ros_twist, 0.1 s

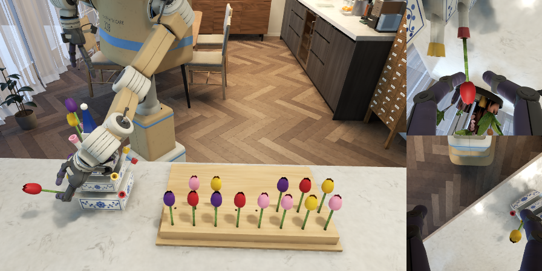R 282 37 340, 0 0 -100, 0 100 0, 126, tips 0 -74 146, 0 74 147. L 560 356 159, 39 -57 -72, 45 80 -39, 22, tips 0 20 146, 0 -19 147. Base. Camera 678 1019 714, -59 -57 -57, -69 73 0

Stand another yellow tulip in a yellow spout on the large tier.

right_twist: {linear: {x: 0.002, y: 0.006, z: -0.001}, angular: {x: 0.00, y: 0.00, z: 0.00}}
right_gripper: {position: 0.126}
right_thumb: {thumb_x: 0.000, thumb_y: 0.000, thumb_z: 0.000}
right_index: {index_x: 0.000, index_y: 0.000, index_z: 0.000}
left_twist: {linear: {x: -0.067, y: 0.190, z: 0.034}, angular: {x: -0.01, y: -0.19, z: 0.62}}
left_gripper: {position: 0.023}
left_thumb: {thumb_x: 0.000, thumb_y: 0.000, thumb_z: 0.000}
left_index: {index_x: 0.000, index_y: 0.000, index_z: 0.000}
cmd_vel: {linear: {x: 0.000, y: 0.000}, angular: {z: 0.00}}
